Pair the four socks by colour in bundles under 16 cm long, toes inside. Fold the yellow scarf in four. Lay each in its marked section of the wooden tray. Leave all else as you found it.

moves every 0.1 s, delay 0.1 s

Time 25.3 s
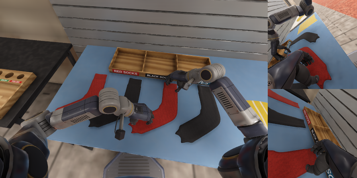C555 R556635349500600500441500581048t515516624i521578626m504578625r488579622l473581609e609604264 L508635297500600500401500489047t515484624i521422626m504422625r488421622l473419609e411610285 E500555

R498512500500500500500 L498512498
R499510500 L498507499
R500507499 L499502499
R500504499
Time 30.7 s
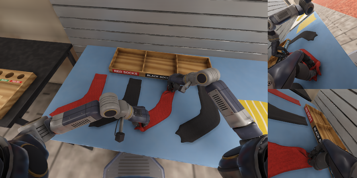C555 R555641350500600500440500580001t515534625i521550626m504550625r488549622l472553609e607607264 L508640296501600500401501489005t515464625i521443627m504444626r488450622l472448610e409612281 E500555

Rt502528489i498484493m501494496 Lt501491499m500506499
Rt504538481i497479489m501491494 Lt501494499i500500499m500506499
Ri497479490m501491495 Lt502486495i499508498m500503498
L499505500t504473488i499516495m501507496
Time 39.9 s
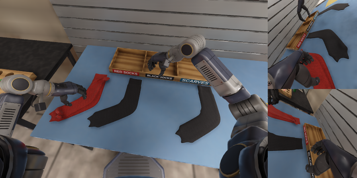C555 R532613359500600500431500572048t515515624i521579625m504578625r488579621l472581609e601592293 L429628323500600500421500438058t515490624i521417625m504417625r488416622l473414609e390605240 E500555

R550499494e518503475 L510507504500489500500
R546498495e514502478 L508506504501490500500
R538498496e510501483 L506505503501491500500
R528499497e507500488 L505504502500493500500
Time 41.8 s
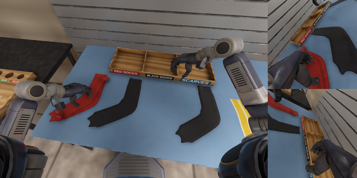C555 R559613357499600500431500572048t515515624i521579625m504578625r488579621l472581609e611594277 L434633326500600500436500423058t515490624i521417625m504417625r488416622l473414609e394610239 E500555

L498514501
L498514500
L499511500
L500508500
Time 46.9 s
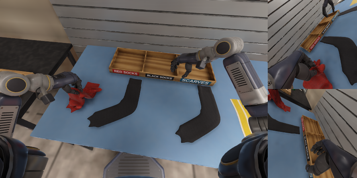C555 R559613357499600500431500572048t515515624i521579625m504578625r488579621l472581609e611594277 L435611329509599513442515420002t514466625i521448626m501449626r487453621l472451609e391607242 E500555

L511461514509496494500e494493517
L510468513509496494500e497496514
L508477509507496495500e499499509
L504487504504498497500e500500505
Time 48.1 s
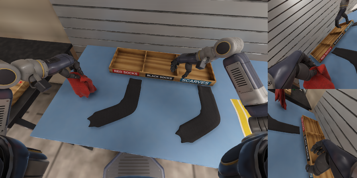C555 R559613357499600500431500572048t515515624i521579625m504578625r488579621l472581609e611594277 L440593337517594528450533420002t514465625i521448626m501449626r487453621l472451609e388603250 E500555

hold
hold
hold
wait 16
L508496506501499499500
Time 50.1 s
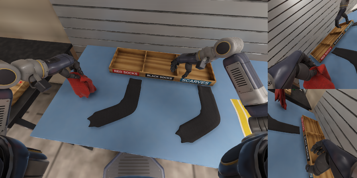C555 R559613357499600500431500572048t515515624i521579625m504578625r488579621l472581609e611594277 L440593337517594528450533420002t514465625i521448626m501449626r487453621l472451609e388603250 E500555

L517492515502498499500m504512494
L525489523503498499500
L531487528504497498500
L533486530504497498500
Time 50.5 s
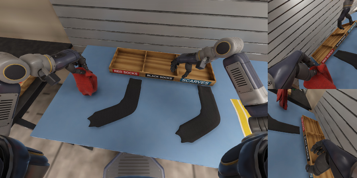C555 R559613357499600500431500572048t515515624i521579625m504578625r488579621l472581609e611594277 L447591343518593531452536420002t515465625i521448626m507448627r487453621l472451609e388601259 E500555

L534485530504497498500e507483544
L534484530504497498500
L533485530504497498500
L533485531504497498500
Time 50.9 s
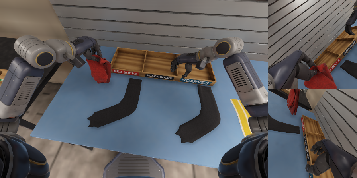C555 R559613357499600500431500572048t515515624i521579625m504578625r488579621l472581609e611594277 L462584357519591536457541420002t516465625i521448626m508448627r487453621l472451609e391594278 E500555

L533486531504497498500
L533491532504497498500e523488533
L531496534504497498500e524491529
L527504536504497498500e525497523
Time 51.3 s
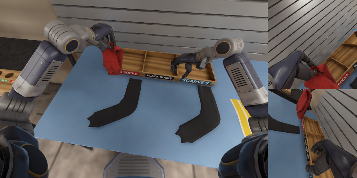C555 R559613356499600500431500572048t515515624i521579625m504578625r488579621l472581609e611594277 L477579372520589542462546420002t515465625i521448626m508448627r487453622l472451609e400588295 E500555

L523513537503498499500
L519521537502499499500
L516526537
L514529536501499500500
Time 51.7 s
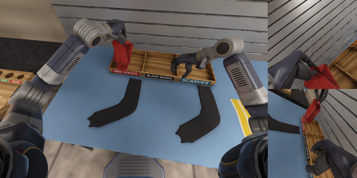C555 R559613356499600500431500572048t515515624i521579625m504578625r488579621l472581609e611594277 L488584389520587545465550421002t515465625i521448626m508448627r487452622l472451609e411587304 E500555

L514531534e521502510
L513533533
L512533532
L512533530
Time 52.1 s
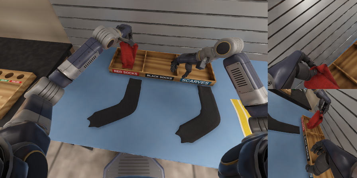C555 R559613356499600500431500572048t515515624i521579625m504578625r488579621l472581609e611594277 L495597405520587546466550420002t515465625i521448626m508448627r487452622l472451609e420588308 E500555

L511530528
L508525523
L504519516
L496513501500500500500
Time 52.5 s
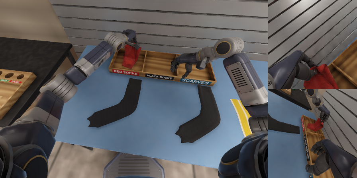C555 R559613356499600500431500572048t515515624i521579625m504578625r488579621l472581609e611594277 L500610417520587546465550421002t515465625i521448626m508448627r487452622l472451609e432588312 E500555

L488508487
L484508480499500500500
L484511479498500501500e482511489
L486514480498500501500
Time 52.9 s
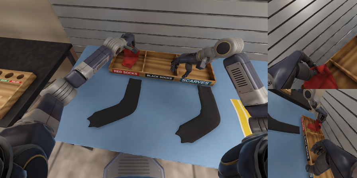C555 R559613356499600500431500572048t515515624i521579625m504578625r488579621l472581609e611594277 L497615414520587545465549420002t515465625i521448626m508448627r487452622l472451609e429592309 E500555

L487516481498500501500
L488518482498500501500
L488518483498500501500
L489519484497500501500
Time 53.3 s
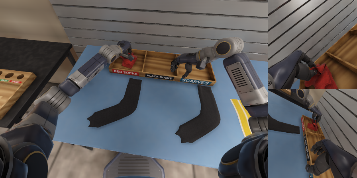C555 R559613356499600500431500572048t515515624i521579625m504578625r488579621l472581609e611594277 L491622406518589543465546419002t515465625i521448626m508448627r487452622l472451609e422598303 E500555

L490519486
L492516489498500500500
L494511492
L498505495499500501500
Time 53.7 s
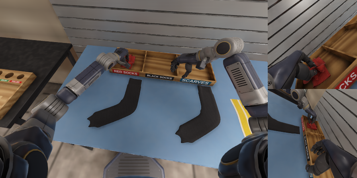C555 R559613356499600500431500572048t515515624i521579625m504578625r488579621l472581609e611594277 L487630401517590540464543417002t515465625i521448626m508448627r487452622l472451609e419603298 E500555

hold
L499499499500500500500
hold
hold
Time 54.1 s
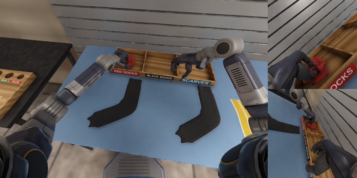C555 R559613356499600500431500572048t515515624i521579625m504578625r488579621l472581609e611594277 L487632399517591539464542417002t515465625i521448626m508448627r487452622l472451609e419604297 E500555

hold
L498500496
L497501492
L497501491
L498501492e495500497
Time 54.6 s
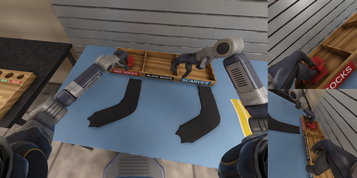C555 R559613356499600500431500572048t515515624i521579625m504578625r488579621l472581609e611594277 L486632398517591539464542417002t515465625i521448626m508448627r487452622l472451609e418605296 E500555

L498501495e496499499
hold
hold
hold
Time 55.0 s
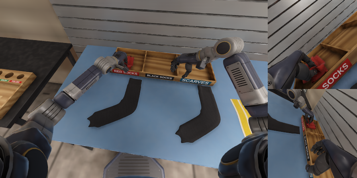C555 R559613356499600500431500572048t515515624i521579625m504578625r488579621l472581609e611594277 L485632396517591539464542417002t515465625i521448626m508448627r487452622l472451609e417605295 E500555

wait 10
Lt503468486i498518492m496510494r500497501l499497500
Lt501488495i499501498m496496498r499489501l498489501
Lt500508499i500484499m497484498r499479501l500478500
Lt501514500i500482500m500485499r500479500
Lt501517500i500482499m500485498
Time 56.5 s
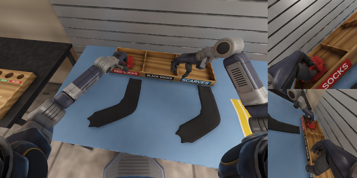C555 R559613356499600500431500572048t515515624i521579625m504578625r488579621l472581609e611594277 L485632396517591539464542417006t514464624i521444626m504442626r487443623l470441610e417605295 E500555

Lt500511501m500491500r501493499l501493499
Lt500503500i500497499m500496500
hold
R502499498 L501492497
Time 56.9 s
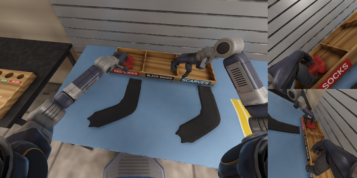C555 R559613356499600500431500572048t515515624i521579625m504578625r488579621l472581609e611594277 L485632396517591539464542417038t515480624i521427625m504428625r487428622l472426609e417605295 E500555

R505500497500501500500 L503481493i500501500
R508500495 L509472485
R511500494500501500500 L516468476
R514500493500501499500 L522473467
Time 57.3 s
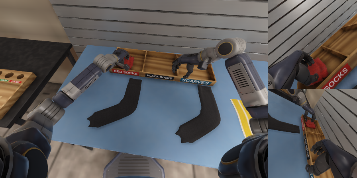C555 R562613355499600500432500573048t515515624i521579625m504578625r488579621l472581609e611594275 L487625393517590539464543417036t515479624i521428625m504428625r487427622l472425609e416605295 E500555

R517500492500501499500 L526482461t500502500i500498500m500498500r500498500l500498500e506506497
R519500491500501500500 L529491458499503501500t500506500i500494500m500493500r500494500l500494500
R521500491500502500500 L530497458499506502500m500494500r500494500
R521500491 L529500457498509503500
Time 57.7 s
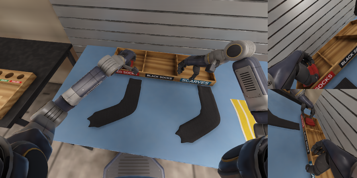C555 R569613353500600500433500574048t515515624i521579625m504578625r488579621l472581609e613596270 L499617377517591538463542417039t515480624i521426625m504426625r487425622l472423609e418608293 E500555

R521501490500501500500e505500487 L529501457497512504500
R521501490500501500500 L530501457496513505500e505494509
R521501491500501500500 L529500458496513505500e506492512
R521502491500502500500 L529501458496514505500e509493511
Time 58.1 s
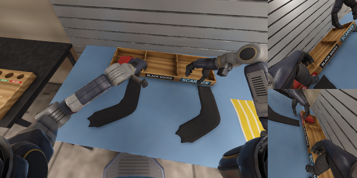C555 R579614349499600500434500576048t515515624i521579625m504578625r488579621l472581609e615596264 L512617358517593532447536423047t515484624i521422625m504422625r487421622l472420609e421608294 E500555

R521504491 L529501458496514505500e512494512
R520505491500501499500 L530501457496514505500e515493513
R519507491500501499500 L530501457496514505500e518492514
R519508491500501500500 L529500458496514505500e521492514
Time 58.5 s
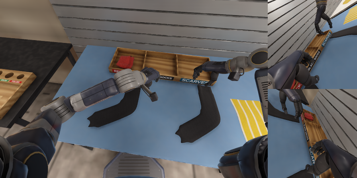C555 R588616345500600500436500577048t515515624i521579625m504578625r488579621l472581609e615597258 L525618340516596523430527434047t515484624i521422625m504422625r487421622l472420609e426606300 E500555

R518510491500502500500 L529501458496513504500e524492513
R517511492 L529501458496513504500e526491512
R516513493 L529501457496514505500e529491511
R514514493500501500500 L529502457497514505500e532491510
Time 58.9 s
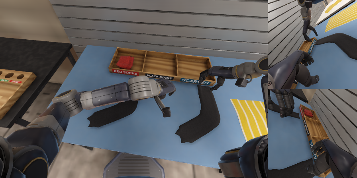C555 R597621342500600500438500578048t515515624i521579625m504578625r488579621l472581609e615600253 L539619321512598514416518449047t515484624i521422625m504422625r487421622l472420609e437602306 E500555

R511513494500502500500 L529503458497514504500e533491508
R509512495 L529507459496513504500
R507511496500501499500 L528512459496513504500
R506510496500502499500 L525517464496513504500
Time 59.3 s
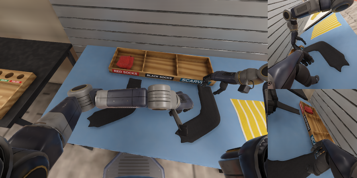C555 R602627340499600500439500579048t515515624i521579625m504578625r488579621l472581609e613602250 L552621302507600507406509467047t515484624i521422625m504422625r487421622l472420609e451598309 E500555

R505509497 L520520471497513504500
R503507498 L514520478497511504500
R502506498 L509517485498508502500
R501503498 L505510492499504501500
